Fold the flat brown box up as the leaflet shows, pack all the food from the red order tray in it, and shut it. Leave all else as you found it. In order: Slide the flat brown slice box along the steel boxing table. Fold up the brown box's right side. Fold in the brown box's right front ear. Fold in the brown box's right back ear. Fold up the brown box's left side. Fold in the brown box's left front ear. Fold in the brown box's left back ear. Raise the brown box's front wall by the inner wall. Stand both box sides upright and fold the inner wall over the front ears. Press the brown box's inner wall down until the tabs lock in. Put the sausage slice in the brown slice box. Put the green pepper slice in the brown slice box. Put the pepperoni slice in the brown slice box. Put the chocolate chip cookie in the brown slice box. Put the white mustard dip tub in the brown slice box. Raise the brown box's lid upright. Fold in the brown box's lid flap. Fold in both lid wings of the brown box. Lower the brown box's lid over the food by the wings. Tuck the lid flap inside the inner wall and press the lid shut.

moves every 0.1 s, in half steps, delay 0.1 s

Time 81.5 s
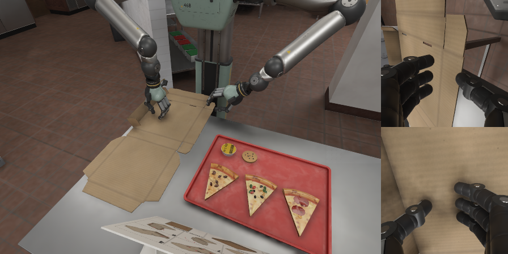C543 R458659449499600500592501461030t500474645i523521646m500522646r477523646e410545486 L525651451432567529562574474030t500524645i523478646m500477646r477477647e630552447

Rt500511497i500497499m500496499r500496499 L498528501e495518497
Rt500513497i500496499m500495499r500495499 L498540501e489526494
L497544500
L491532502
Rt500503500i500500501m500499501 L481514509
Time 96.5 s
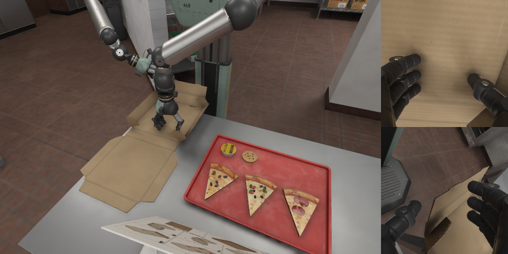C543 R463639497582557497544432442062t500459645i523539646m500539647r477539647e375554556 L475658423500600500591500459064t500541645i523460647m500460647r477459647e537547426

R477506504453474522500 L522408507494514511500t500499500i500501499m500501500
R480506507450474522500 L544416514486530520500i500503499
R480506507449474523500 L571450515479550534500i500503500
R480506504449474523500 L587480518474566544500
R482506500455476521500 L588496519474566544500e691514504
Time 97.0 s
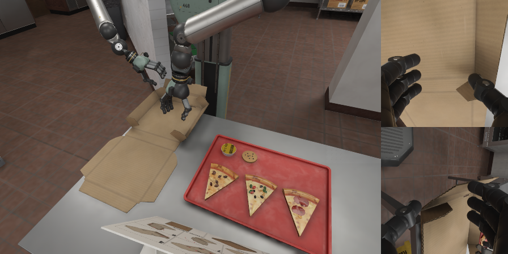C543 R455641497572568487567427489062t500459645i523539646m500539647r477539647e375551564 L485641425479597491574510434064t500542645i523460647m500460647r477461647e559534422

R480506501459478520500 L580498518476560542500e687528526
R479506503460478518500 L575500517477558541500e684542547
R480508504459478517500 L575500517476558539500e675544568
R480508504458478518500e504500517 L575498517476558539500e654544583
R478508506455476521500e510498539 L580504526476560542500e640554601
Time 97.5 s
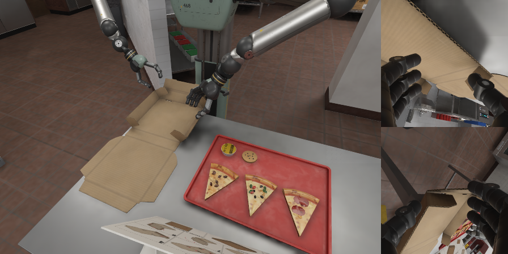C543 R450643497564572473577443531062t500459645i523539646m500539647r477539647e376550574 L505640430440580494523510403063t500541645i523461647m500461647r477461647e609541431

R474506504450476522500 L583512534476558539500e616552600
R474510507450474522500 L570522550483540526500e573538575
R474510504450474522500 L549530563491520514500e542520548
R477514501453476519500 L532536570e527518535
R483518499456478520500 L528538571
